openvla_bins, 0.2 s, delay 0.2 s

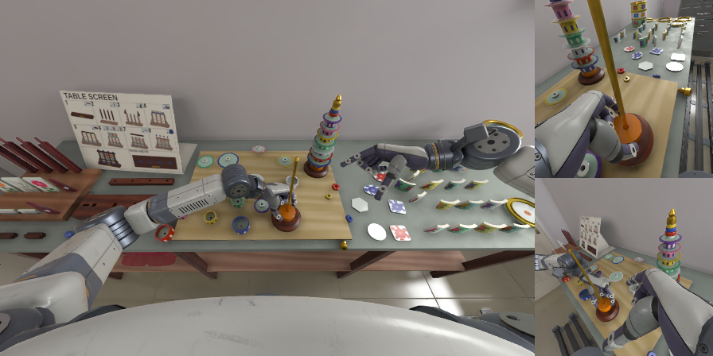R 237 1 454, -66 68 31, -46 -70 55, 72, tips 15 -12 123, 15 105 124, 7 44 75, -10 40 67, -21 39 60. L 65 112 599, 33 81 48, -71 55 -44, 33, tips 16 -14 124, 15 -80 125, 6 -45 62, -10 -42 56, -22 -42 50. Base. Head 0 52. Camera 600, 0 -62 -79

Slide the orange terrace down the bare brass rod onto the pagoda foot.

128 128 128 128 128 128 191 128 128 128 128 128 128 128 128 128 128 128 128 128 128 128 128 129 129 128 128 128 104 128 133 128 128 123 128 128 128 128 128 129 128 128 128 128 128 128 128 128 128
